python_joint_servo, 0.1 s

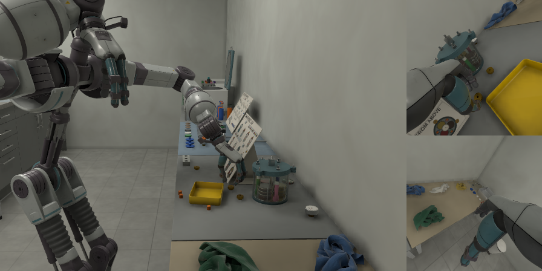R joints 126 81 -72 139 80 -115 90, 460 -386 1298, -1 1 -100, 75 -66 -1, 119, tips 21 -14 152, 30 130 154, 6 130 155. L joints 96 67 -107 118 32 -48 70, 623 288 849, 0 0 -100, -99 12 0, 36, tips 22 -30 153, 34 -86 154, 9 -86 155. Torso joints 506. Base. Camera 953 -1176 1417, -29 93 -24, 95 30 1
right.servo_j([2.199, 1.416, -1.257, 2.425, 1.390, -2.000, 1.567])
right.gripper.move(0.119)
right.move_thumb(0.021, -0.014, 0.152)
right.move_index(0.030, 0.130, 0.154)
right.move_middle(0.006, 0.130, 0.155)
left.servo_j([1.668, 1.171, -1.860, 2.064, 0.563, -0.829, 1.225])
left.gripper.move(0.036)
left.move_thumb(0.022, -0.030, 0.153)
left.move_index(0.034, -0.086, 0.154)
left.move_middle(0.009, -0.086, 0.155)
torso.move(0.506)
base.move(0.000, 0.000, 0.000)

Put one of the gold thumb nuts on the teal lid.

left.servo_j([1.662, 1.171, -1.860, 2.062, 0.555, -0.826, 1.226])
left.move_middle(0.009, -0.087, 0.155)
